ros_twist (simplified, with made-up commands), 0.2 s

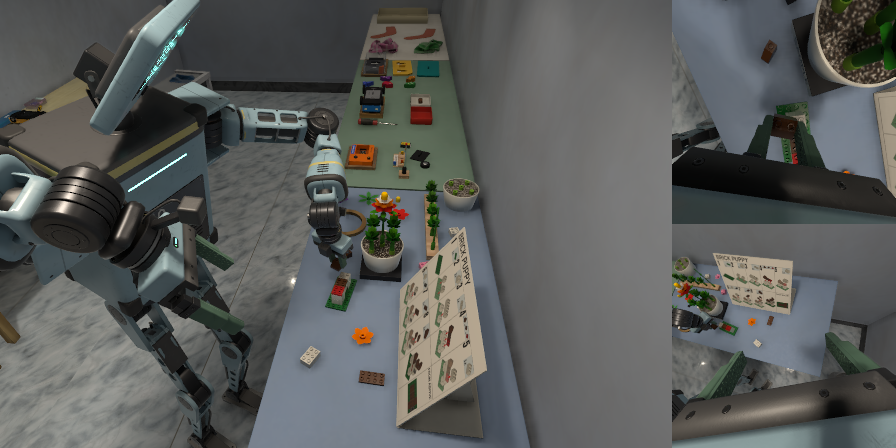R 527 -245 1326, 40 41 -82, 71 -70 0, 110. L 402 281 872, 4 21 -98, 98 -17 0, 31. Base. Camera 855 -510 1753, -39 67 -63, 88 47 -3

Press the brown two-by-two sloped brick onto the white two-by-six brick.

right_twist: {linear: {x: 0.000, y: 0.000, z: 0.000}, angular: {x: 0.00, y: 0.00, z: 0.00}}
right_gripper: {position: 0.110}
left_twist: {linear: {x: 0.029, y: -0.024, z: 0.008}, angular: {x: 0.00, y: 0.00, z: 0.69}}
left_gripper: {position: 0.000}
cmd_vel: {linear: {x: 0.000, y: 0.000}, angular: {z: 0.00}}
